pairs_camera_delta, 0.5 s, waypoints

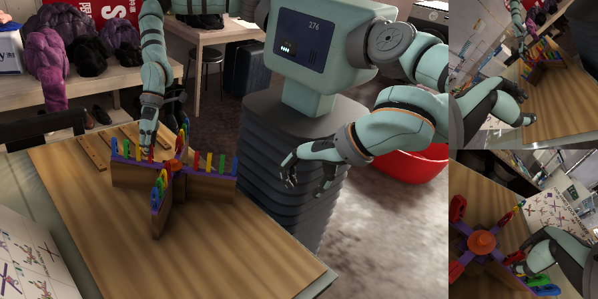R -207 -5 938, -9 83 55, -19 53 -83, 14, tips 13 21 104, 13 58 105, 6 37 62. L 139 65 581, -10 82 56, 85 36 -39, 31, tips 12 -18 104, 18 -61 105, 4 -62 105. Base. Camera 703, 9 -83 -55

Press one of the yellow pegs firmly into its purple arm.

R: position x=-20 y=-21 z=-30 rotation rx=+1.5 ry=-10.8 rz=-7.4 grip=+1 thumb thumb_x=+0 thumb_y=+0 thumb_z=+0 index index_x=-1 index_y=+0 index_z=+0 middle middle_x=+0 middle_y=+0 middle_z=+0 | L: position x=+0 y=+0 z=+0 thumb thumb_x=+0 thumb_y=+0 thumb_z=+0 index index_x=+0 index_y=+1 index_z=+0 middle middle_x=+0 middle_y=+0 middle_z=+0 | base forward=+0 left=+0 turn_left=+0.0
